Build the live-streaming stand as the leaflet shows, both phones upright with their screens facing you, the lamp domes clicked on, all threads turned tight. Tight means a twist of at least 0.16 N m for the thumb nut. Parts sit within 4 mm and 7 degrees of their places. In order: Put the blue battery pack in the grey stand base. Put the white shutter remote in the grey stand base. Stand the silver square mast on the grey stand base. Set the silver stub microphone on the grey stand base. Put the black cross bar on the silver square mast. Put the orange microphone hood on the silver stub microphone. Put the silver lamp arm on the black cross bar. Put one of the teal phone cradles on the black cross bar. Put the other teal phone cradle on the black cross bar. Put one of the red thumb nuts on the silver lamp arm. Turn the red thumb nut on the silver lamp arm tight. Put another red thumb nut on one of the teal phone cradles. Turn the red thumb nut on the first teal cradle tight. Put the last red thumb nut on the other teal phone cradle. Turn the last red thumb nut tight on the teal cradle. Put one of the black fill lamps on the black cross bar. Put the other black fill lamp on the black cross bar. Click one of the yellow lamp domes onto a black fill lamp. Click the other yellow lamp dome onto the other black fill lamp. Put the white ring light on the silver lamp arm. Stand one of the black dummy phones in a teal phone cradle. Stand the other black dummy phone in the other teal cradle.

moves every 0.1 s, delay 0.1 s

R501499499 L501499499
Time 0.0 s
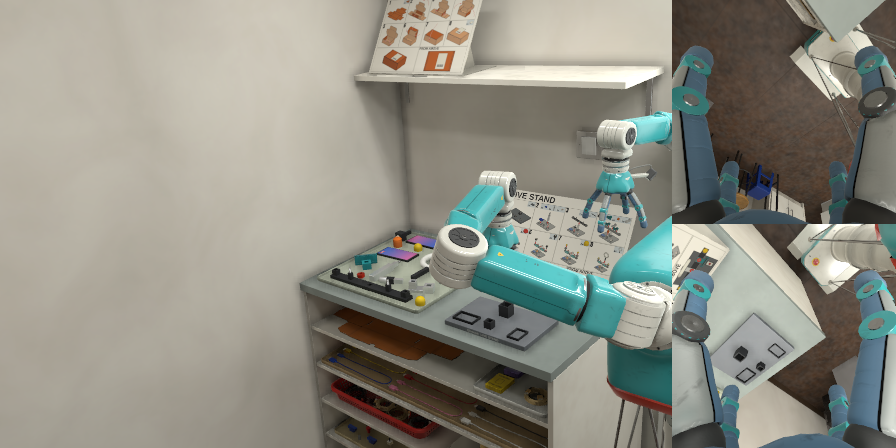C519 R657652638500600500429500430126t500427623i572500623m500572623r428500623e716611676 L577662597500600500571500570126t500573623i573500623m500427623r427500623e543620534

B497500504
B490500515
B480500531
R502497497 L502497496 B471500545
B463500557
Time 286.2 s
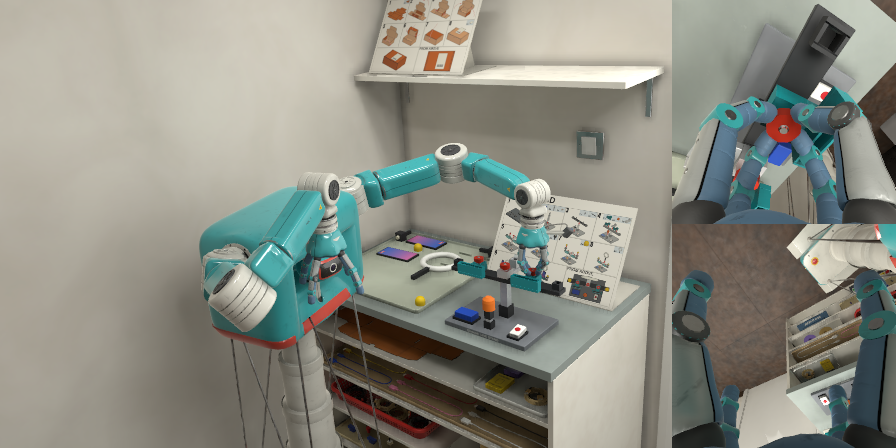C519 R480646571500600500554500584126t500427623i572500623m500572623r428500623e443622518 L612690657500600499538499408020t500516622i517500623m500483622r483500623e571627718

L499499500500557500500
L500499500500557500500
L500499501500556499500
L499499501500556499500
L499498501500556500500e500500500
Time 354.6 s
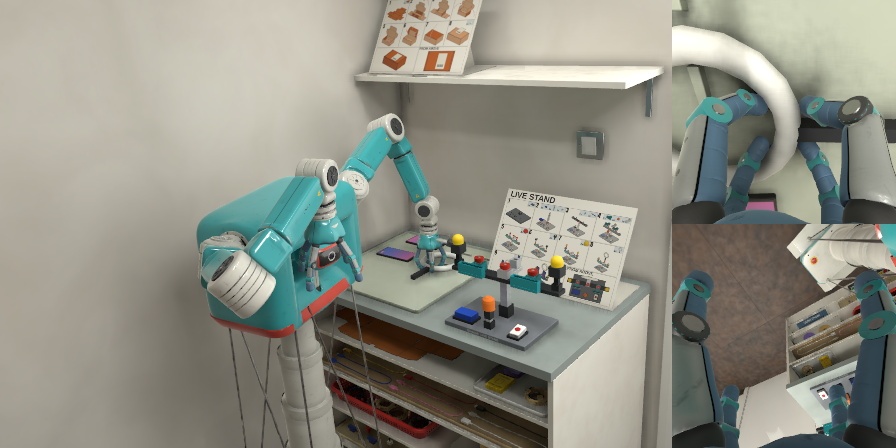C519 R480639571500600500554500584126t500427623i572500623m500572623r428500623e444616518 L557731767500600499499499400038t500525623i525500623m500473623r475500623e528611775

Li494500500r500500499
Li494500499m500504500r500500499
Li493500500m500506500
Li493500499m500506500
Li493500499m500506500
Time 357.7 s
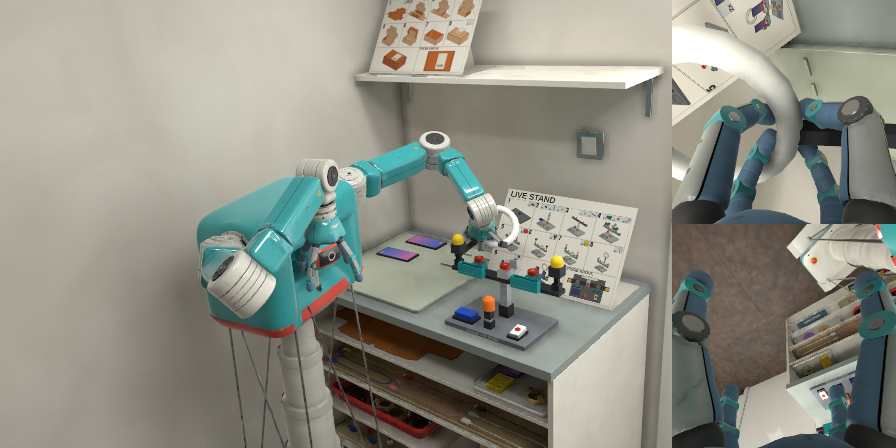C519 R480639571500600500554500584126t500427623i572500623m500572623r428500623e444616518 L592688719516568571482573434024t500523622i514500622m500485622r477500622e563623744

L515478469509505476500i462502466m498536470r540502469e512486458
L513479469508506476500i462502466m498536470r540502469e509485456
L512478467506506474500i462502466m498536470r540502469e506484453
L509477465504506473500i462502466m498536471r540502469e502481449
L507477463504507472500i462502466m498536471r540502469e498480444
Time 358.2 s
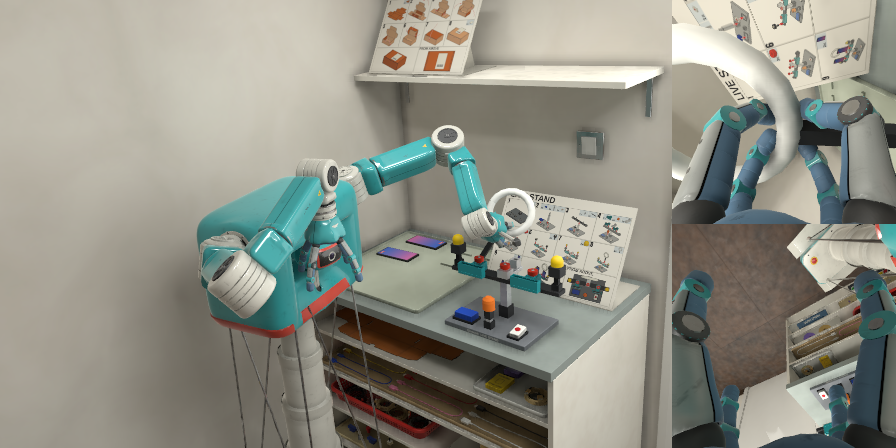C519 R480639571499600500554500584126t500427623i572500623m500572623r428500623e444616518 L602676702549540577513584448024t500523622i514500622m500485622r477500622e570614720

L504477464503507472500i462502466m498536471r540502469e493480441
L501480467501507475500i462502466m498536471r540502469e490484447
L499485473500506479500i462502466m498536471r540502469e489491455
L499492480500505485500i462502466m498535471r540502469e491497467
L499496488500503491500i462502466m498535471r540502469e494500479
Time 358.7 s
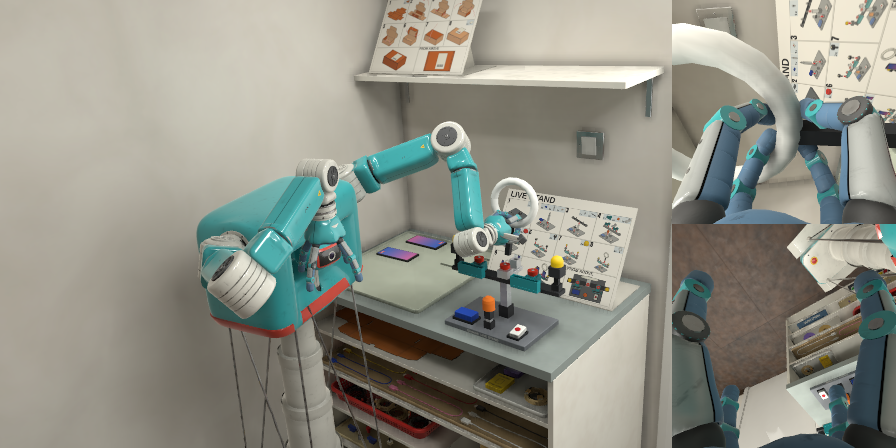C519 R480639571500600500554500584126t500427623i572500623m500572623r428500623e444615518 L605665683570507571546572448024t500523622i514500622m500485622r477500622e566605691

L499497495499501496500i462502466m498535471r540502468
L499498500i463502467m498535472r540502469
L499499501500500500500i463502467m498535472r540502469
L499499501i463502467m498535472r540502469
L500500501i463502467m498535472r540502469
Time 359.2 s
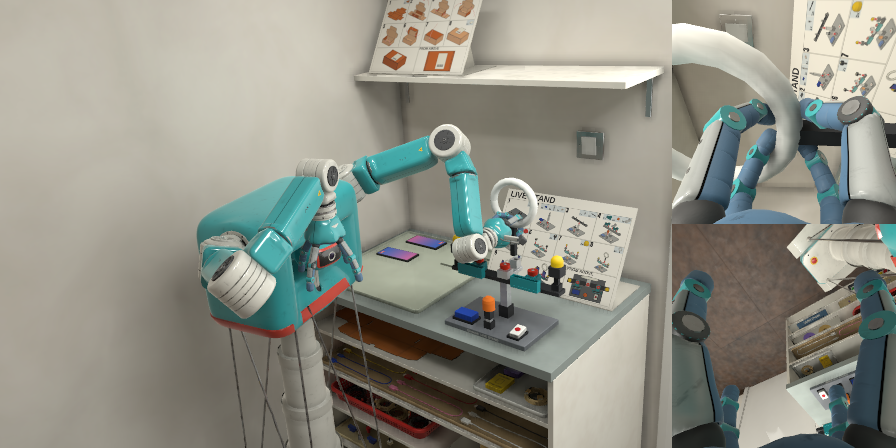C519 R480639571500600500554500584126t500427623i572500623m500572623r428500623e444616518 L605664680572501570550568447024t500523622i514500622m500485622r477500622e565605686

L502502502499500499500i463502467m498535472r540502469
L502503502i463502467m498535472r540502469
L501504501i463502467m498535472r540502469
L499505500i463502467m498535472r540503469
L499506500i463503467m498535472r540503469
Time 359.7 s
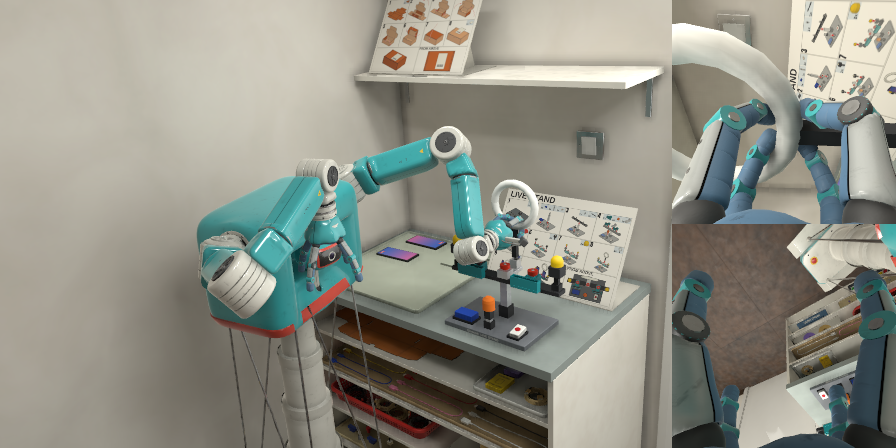C519 R480639571499600500554500584126t500427623i572500623m500572623r428500623e444616518 L606666680572501570551567447024t500523622i514500622m500485622r477500622e566607686

L499506501i463503467m498535473r540503469
L499507501i463503467m497535473r540503469
L499509500i463503467m497535473r540503469
L500509499500501500500i463503467m497535472r540503468
L500507499i463503467m497535472r540503468
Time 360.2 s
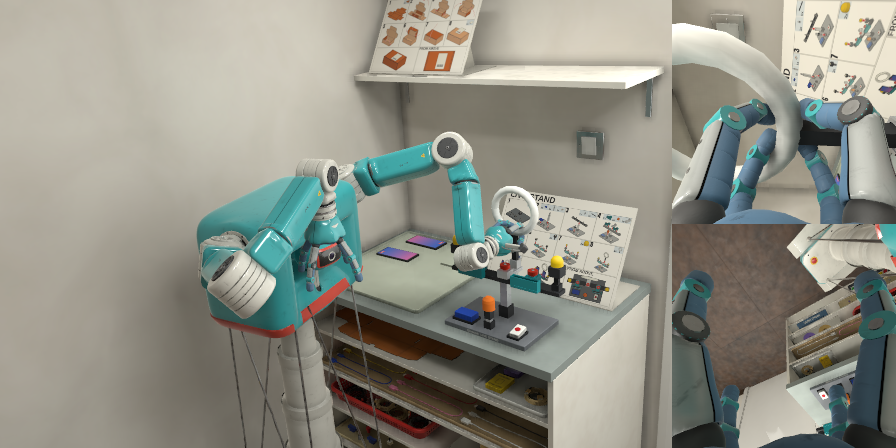C519 R480639571500600500554500584126t500427623i572500623m500572623r428500623e444616518 L606671680572501570551567447024t500523622i514500622m500485622r477500622e566611685

L499505499501501500500i463503467m497535473r540503468
L499502500i463503467m497535473r540503468
L499500500i463503468m497535473r540503468
Li463503468m497535473r540503468
Li463503468m497535473r541503467
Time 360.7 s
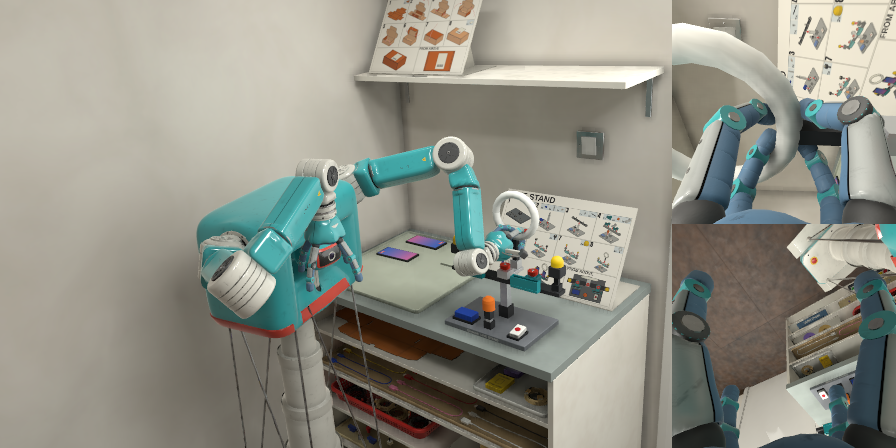C519 R480639571500600500554500584126t500427623i572500623m500572623r428500623e444616518 L607674680573500569550568447024t500523622i514500622m500485622r477500622e567613683

Li463503468m497535473r541503467
Li463503468m497535473r541503467
Lt500484492i478502487m498520489r524502487
Lt500501500i499500500m500501500r501500500
L498499499t500501500i501500500m500499500r499500500
Lt500502500i502500500m500498500r498500500
L497500498t500502499i502500499m500498499r498500499
L494500496t500508500i512500500m500488500r493500500
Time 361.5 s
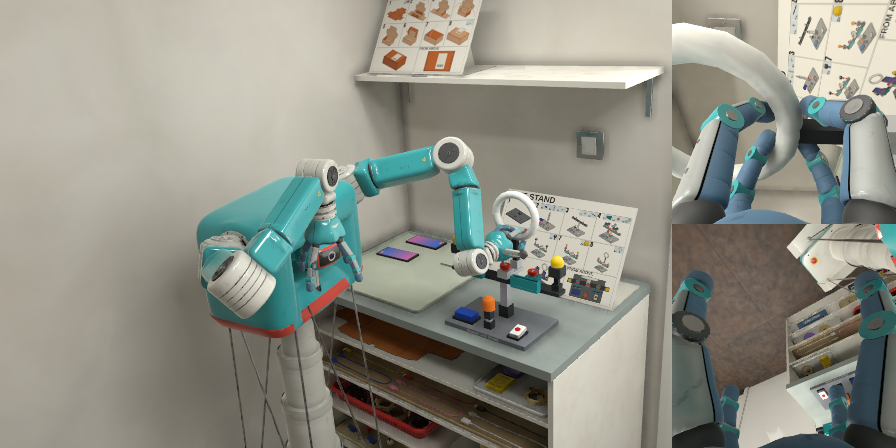C519 R480639571500600500554500584126t500427623i572500623m500572623r428500623e444616518 L606673679573500569550568447030t500526622i517500623m500482623r474500622e567613683

L491500493t500519500i527500499m500474499r482500500
L487499489t500525501i538500497m500463498r476500501e494499486
L485498487t500527501i537500498m500465499r473500501e491497481
L484498487t500526501i529500500m500472500r472500501e491498481
L478496487500499503500t500514501i516500501r482500500e490493483
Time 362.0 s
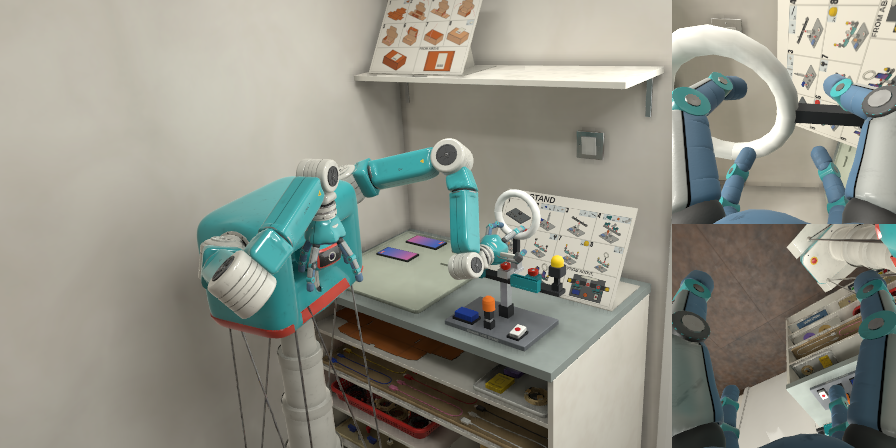C519 R480639571499600500554500584126t500427623i572500623m500572623r428500623e444616518 L601674675573500568550568447090t500552623i551500622m500449623r451500624e564613678

L467490485500498509500t500506500r491500499e485481483
L457486489500497518500t500500499m500498500e479467485
L451483498500495526500e480459497
L452485509501494532500i499500500e491464516
L458489517502494536500e502473531
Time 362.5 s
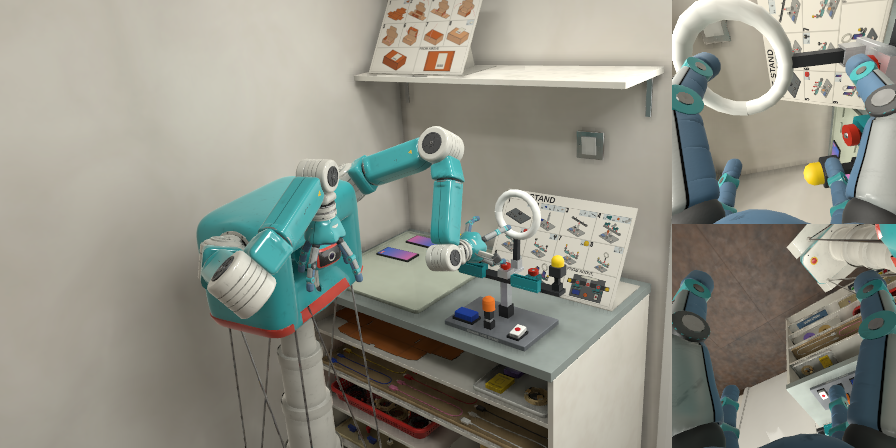C519 R480639571499600500554500584126t500427623i572500623m500572623r428500623e444616518 L582669669568517572534579449120t500566623i567500623m500433623r434500623e556600670

L463493523503494537500
L466496527503495538500
L469498530502495538500
L473501533501495537500
L475504535501495537500
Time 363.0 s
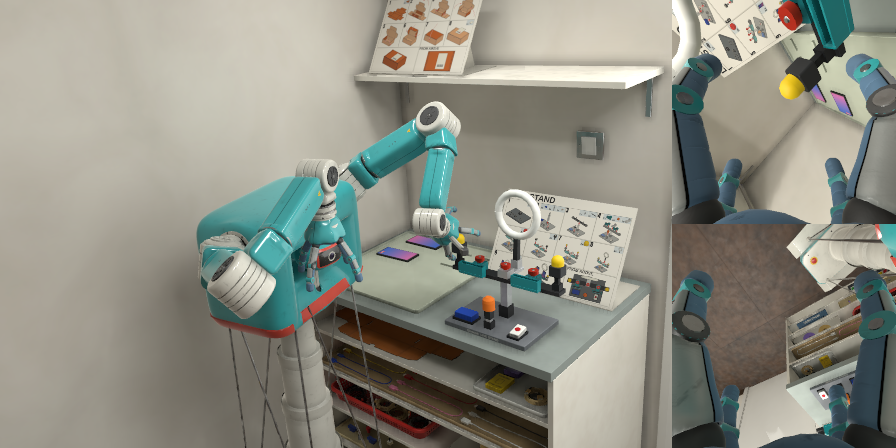C519 R480639571500600500554500584126t500427623i572500623m500572623r428500623e444616518 L561667681536552578479586452120t500566623i566500623m500433623r434500623e559590691

L477505536500495536500
L479507538499495535500e507512550
L481509539498494534500
L483511540496493533500
L485512541495492532500
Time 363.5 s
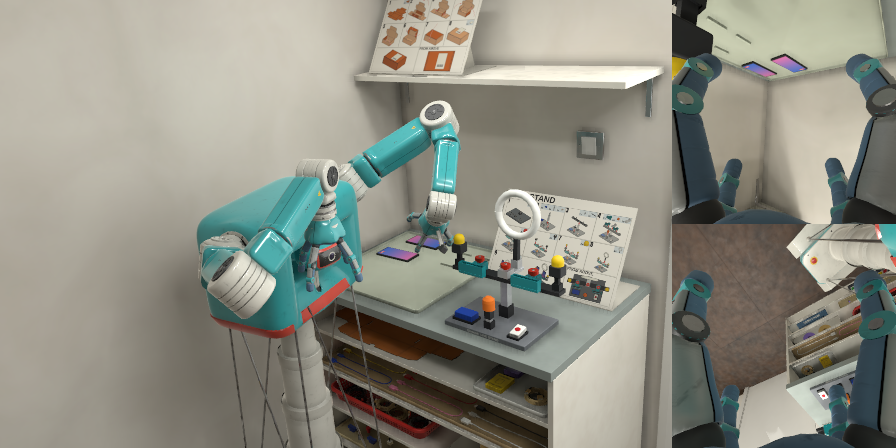C519 R480639571500600500554500584126t500427623i572500623m500572623r428500623e444616518 L548671700488562577435554447120t500566623i566500623m500433623r434500623e563596718

L487514543494491530500
L489515543493489528500
L491516544491487526500
L493517545490486523500
L495518546489485520500
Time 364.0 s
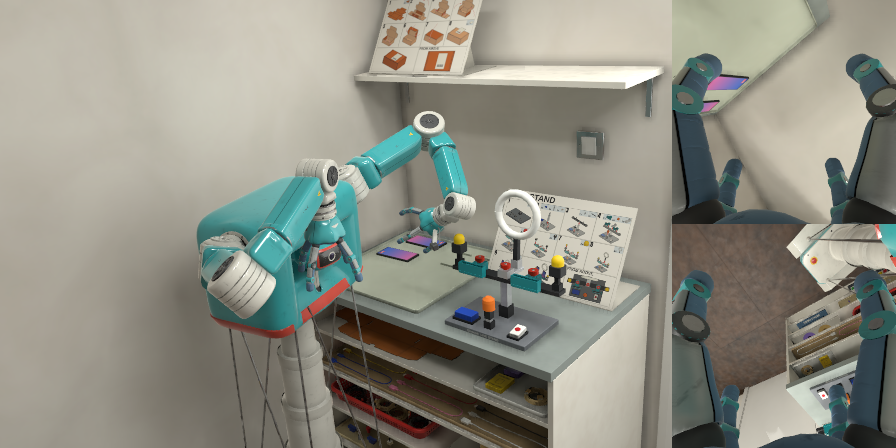C519 R480639571500600500554500584126t500427623i572500623m500572623r428500623e444616518 L540679723441553562430505429120t500566623i566500623m500433623r434500623e557609748

L497518547489483517500
L499519548488481513500
L501520549488480509500
L502519550488480505500
L504519550489480501500
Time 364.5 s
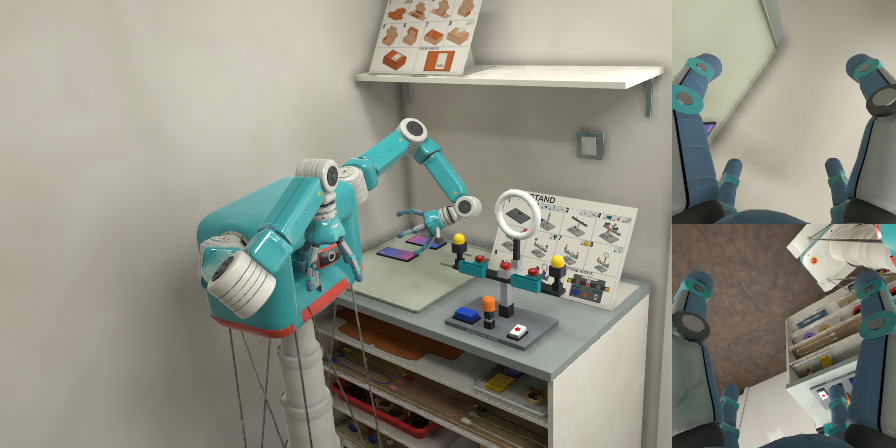C519 R480639571500600500554500584126t500427623i572500623m500572623r428500623e444616518 L538690747412541525461470413120t500566623i566500623m500433623r434500623e544615765

L506519549490481497500e492508510
L508519549492481493500
L510520552493481489500
L511519550495482486500
L511517548497484483500
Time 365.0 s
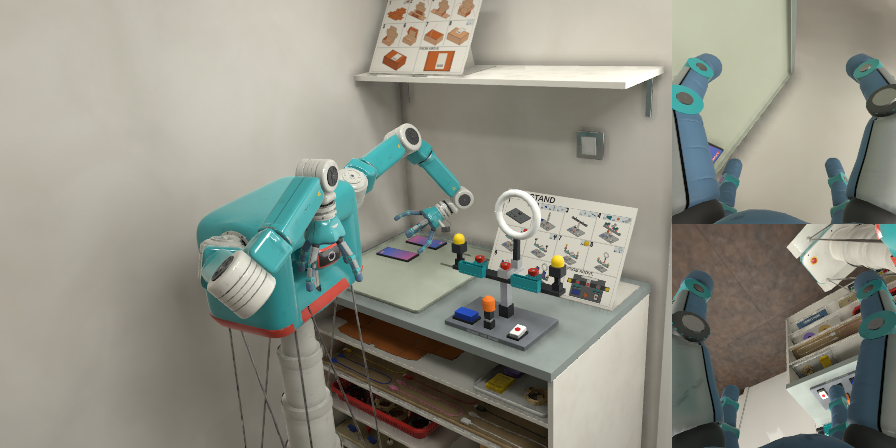C519 R480639571500600500554500584126t500427623i572500623m500572623r428500623e444616518 L541701773414549484492456411120t500566623i566500623m500433623r434500623e541620770

L512517547500486481500
L512517547503488479500
L513516546505489478500
L514515544507491477500e492516510
L514515543510493476500e489510511
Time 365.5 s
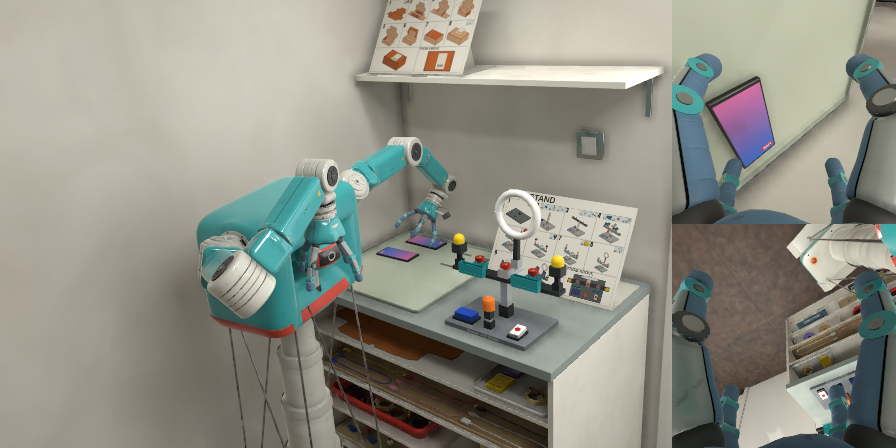C519 R480639571500600500554500584126t500427623i572500623m500572623r428500623e444616518 L548712798444575465501458409120t500566623i566500623m500433623r434500623e542629771

L513515542512494476500
L514515539514495477500
L513514534516496479500
L511513529516497482500
L509513522514498486500
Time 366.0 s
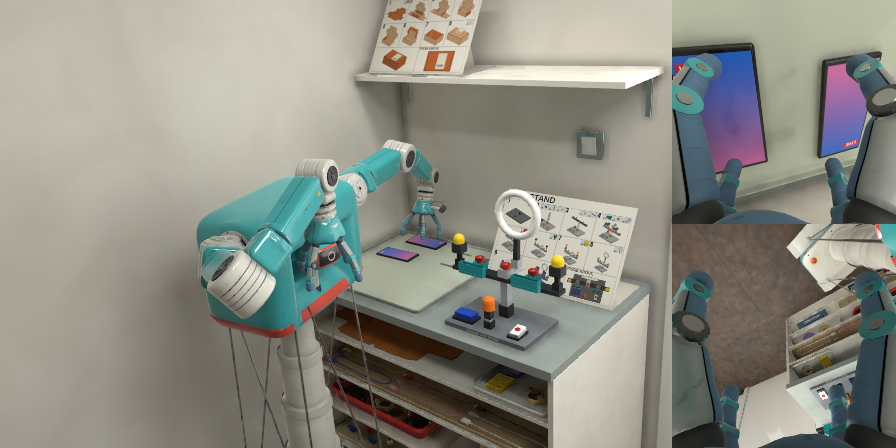C519 R480639571500600500554500584126t500427623i572500623m500572623r428500623e444616518 L557722820484597482498482402120t500566623i566500623m500433623r434500623e536631775

L506513515511499490500
L503509509507499494500
L501504504
hold
hold
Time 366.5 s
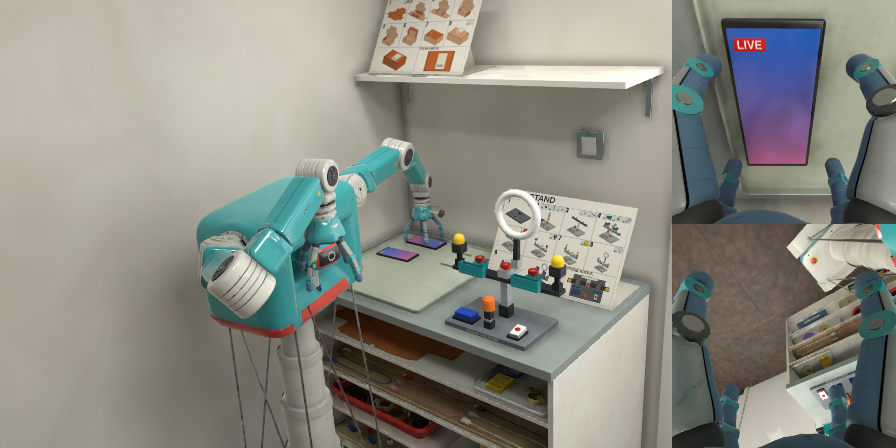C519 R480639571500600500554500584126t500427623i572500623m500572623r428500623e444616518 L560728828500600499499499400120t500566623i566500623m500433623r434500623e536631776

hold
L499500498
L498501497
L499504498
L499507500
L499507501
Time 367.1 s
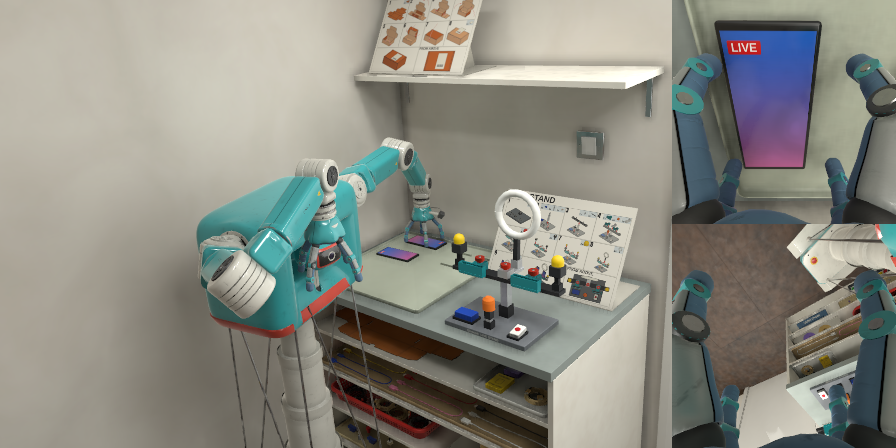C519 R480639571500600500554500584126t500427623i572500623m500572623r428500623e444616518 L559729827500600499499499400120t500566623i566500623m500433623r434500623e536631776

L499505500
L498503498
L496502496
L494502494m500501501
L493501494
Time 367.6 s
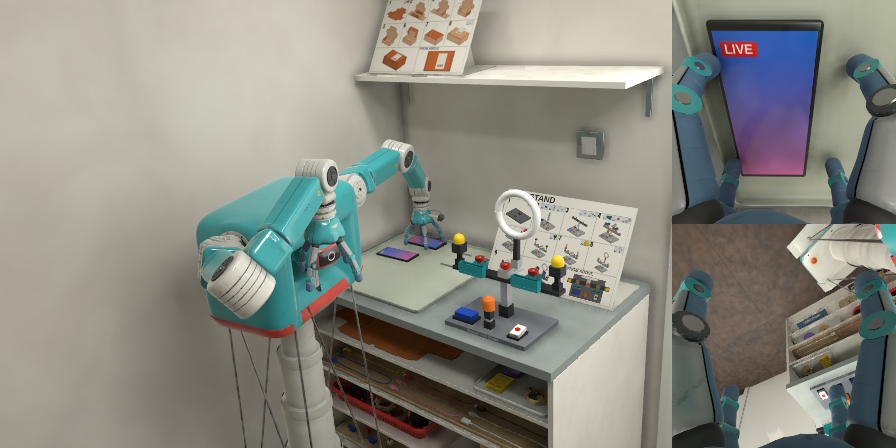C519 R480639571500600500554500584126t500427623i572500623m500572623r428500623e444616518 L559731827501600500499500400121t500566623i567500623m500432623r434500623e536632776

L493501494i499500501m500502501
L494501495
L496501496i498500501
L498500497m500503501
L500497500
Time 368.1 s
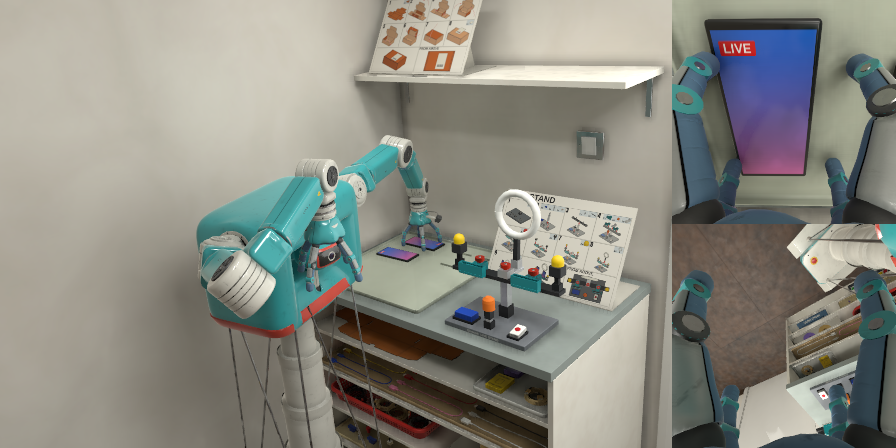C519 R480639571500600500554500584126t500427623i572500623m500572623r428500623e444616518 L556731825501600500499500400121t500566623i568500623m500432623r434500623e535628776

L503495502
L507493503m500502500
L510492502m500499500
L507494502i501500500
L502497501
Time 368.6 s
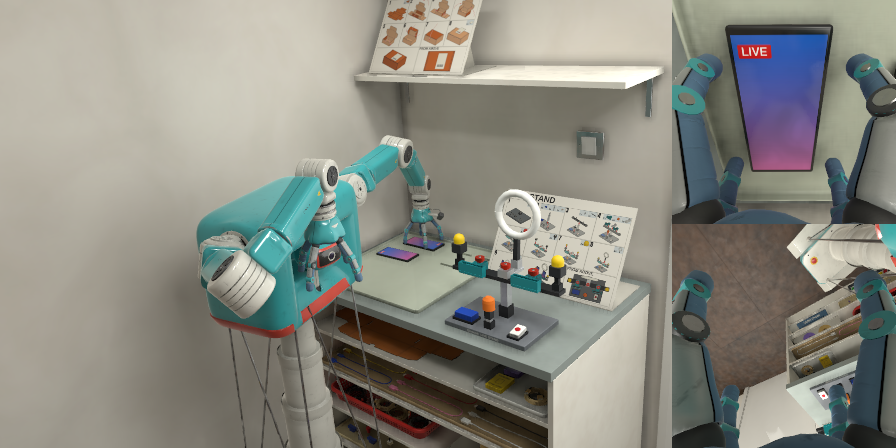C519 R480639571500600500554500584126t500427623i572500623m500572623r428500623e444616518 L559728826500600499499499400118t500566623i566500624m500435624r434500623e535628775

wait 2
L500499500
Lt500501501m500499500r499500500
L499501499t500501501
L499503498t500501500r499500500
L499507499
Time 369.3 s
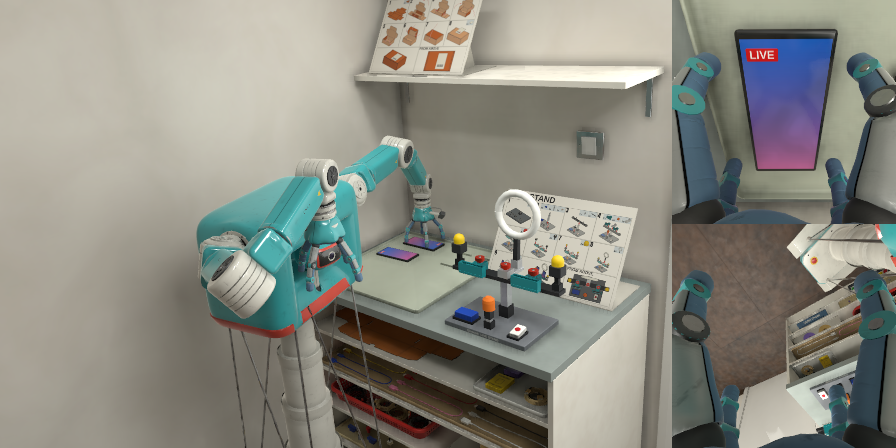C519 R480639571500600500554500584126t500427623i572500623m500572623r428500623e444616518 L560728826500600499499499400122t500567624i567500623m500432624r433500623e535629775

L499509500
L500508500
L500505500
hold
hold
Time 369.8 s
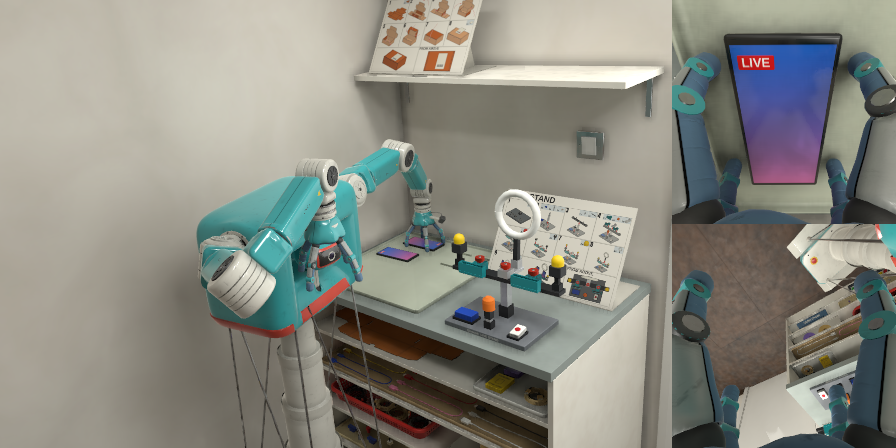C519 R480639571500600500554500584126t500427623i572500623m500572623r428500623e444616518 L560732825500600499499499400122t500568623i567500623m500432624r432500623e536632775

hold
L500500501t500494500i496500500m500504500r505500500
hold
Li496500500
Lt500498500i495500500m500504500r505500500
Lt500498500m500504500r505500500
Lt500498500i495500500m500504500r505500500
Lt500498500i495500500m500504500r505500500
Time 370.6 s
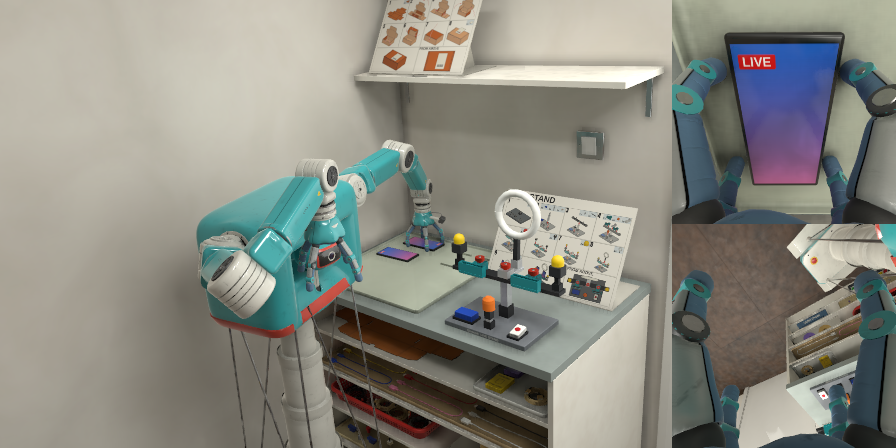C519 R480639571500600500554500584126t500427623i572500623m500572623r428500623e444616518 L560732826500600499499499400110t500561623i562500623m500438623r440500623e536632776

Lt500498500i495500500m500504500r505500500
Lt500497500i495500500m500504500r505500500
Lt500497500i494500500m500505500r501500500
Lt500499500i499500500m500501500
Lt500494501i488500501m500511501r513500501
Lt500486501i477500500m500523501r525500500
Lt500480500i467500498m500532498r534500497
L500498499r532500497
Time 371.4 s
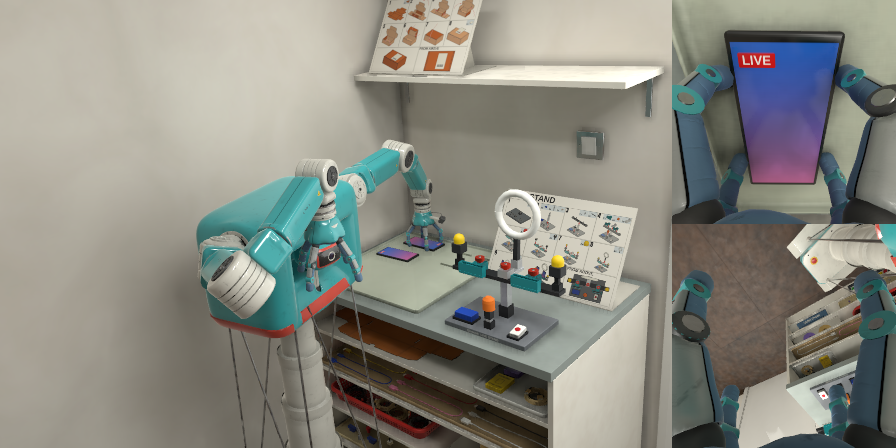C519 R480639571500600500554500584126t500427623i572500623m500572623r428500623e444616518 L560732826500600499499499400100t500556624i556500623m500443623r445500623e536632776

L499495499
L499490500i470500497
L500483501
L500476495498494501500
L499471485493484504500
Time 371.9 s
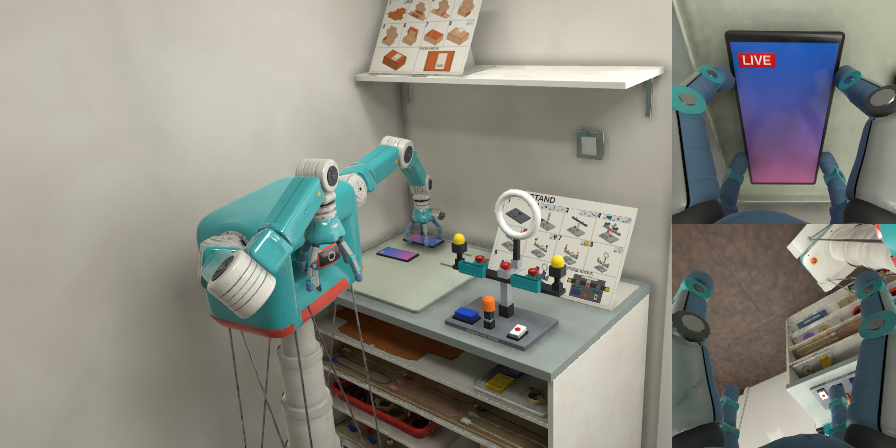C519 R480639571500600500554500584126t500427623i572500623m500572623r428500623e444616518 L560728825500600499500499400099t500556624i555500623m500444623r445500623e535629775

L496467473489477507500
L494466464487475510500
L493467459488475513500
L491469455489477516500
L490471452490480517500
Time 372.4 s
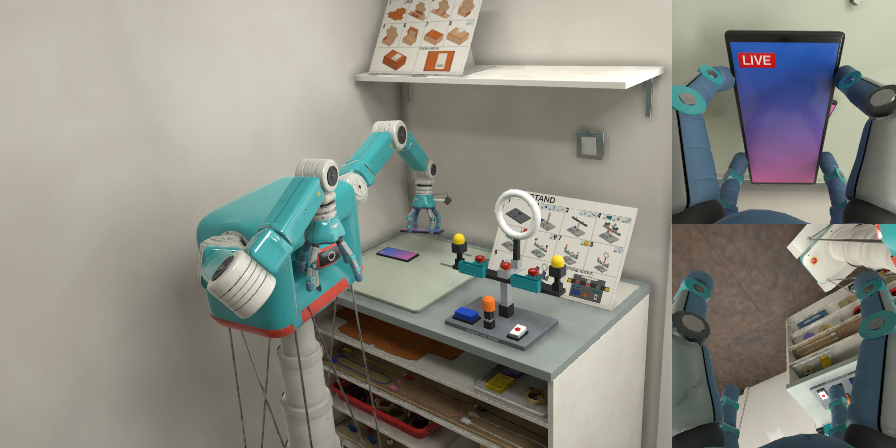C519 R480639571500600500554500584126t500427623i572500623m500572623r428500623e444616518 L557711807488596476543483411099t500556624i555500623m500444623r445500623e531614774

L489472451491483518500
L488473449493486520500
L487475448496488521500e489484498
L487476447499490521500
L487477447501492520500
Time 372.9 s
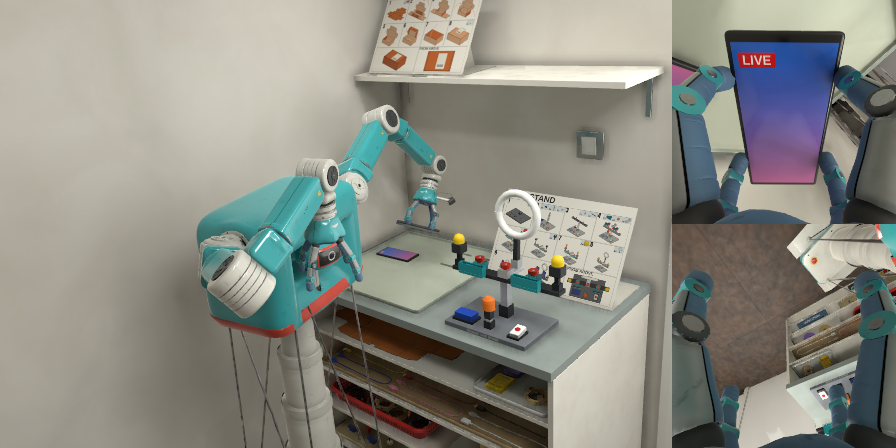C519 R480639571500600500554500584126t500427623i572500623m500572623r428500623e444615518 L551696778464583458569495428099t500556624i555500623m500444623r445500623e525603773

L486478446503495520500
L487479446506497520500
L488480446509499518500
L488481446512501516500
L489482448515502514500
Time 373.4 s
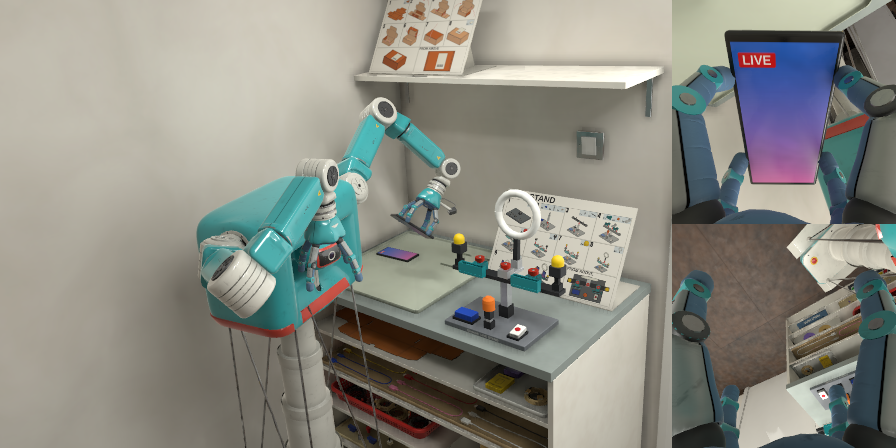C519 R480639571499600500554500584126t500427623i572500623m500572623r428500623e444615518 L543684749438570465569528434098t500556624i555500623m500444623r445500623e523597770

L491483450517503511500
L493484451519505508500
L494485454520506505500
L496486456521506502500
L499488459521506499500i470501497m499529498r531501496
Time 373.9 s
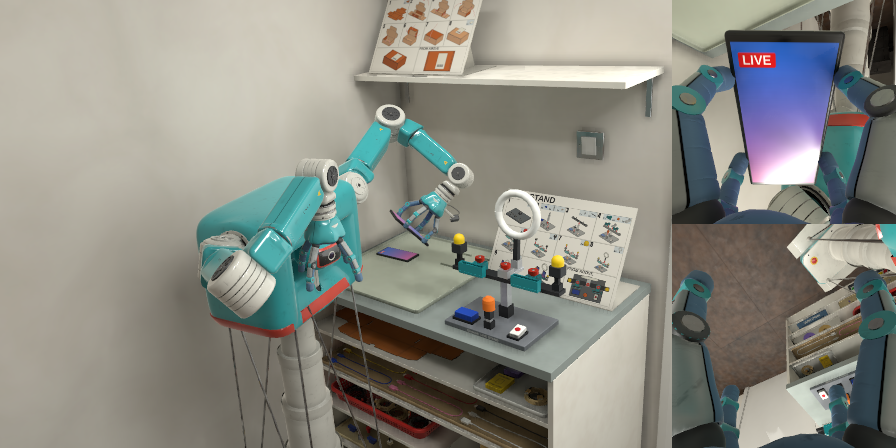C519 R480639571500600500554500584126t500427623i572500623m500572623r428500623e444615518 L539676723425566495556560443098t500556624i555500623m500444623r445500623e531604770

L501489461522506496500i470501497m499529498r531501496
L503489462522506493500i470501497m499529498r531501496e545550473
L505490465521505491500i470501497m499529498r530501496e543540462
L505492470518505490500i470501497m499529498r530501496e536524459
L505493473516505489500i470501497m499529498r530501496e530504457
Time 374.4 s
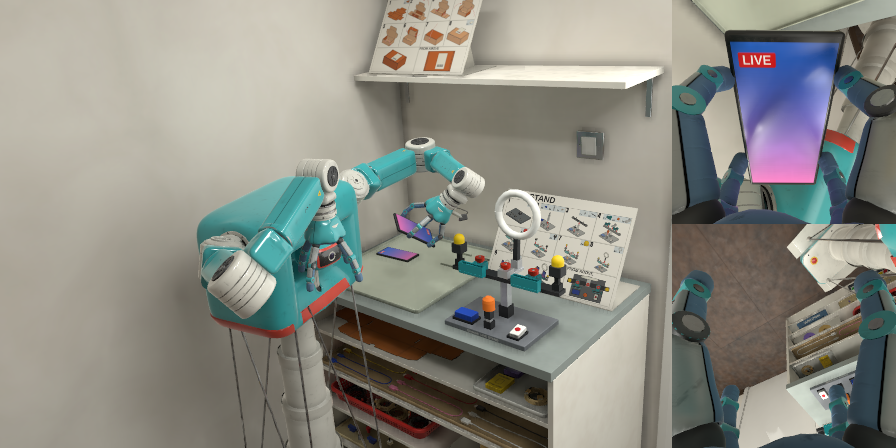C519 R480639571500600500554500584126t500427623i572500623m500572623r428500623e444616518 L541671704434569531558573463099t500556624i555500623m500444623r445500623e554629759

L507493474516504488500i470501497m499529498r530501497e525484456
L509493474516504486500i470501497m498529498r530501497e521473453
L511493472516505483500i470501497m498529498r530501496e518471446
L514493470516506480500i470501497m498529498r530501496e513466442
L516494470516506476500i470501497m498529498r530501496e506463438
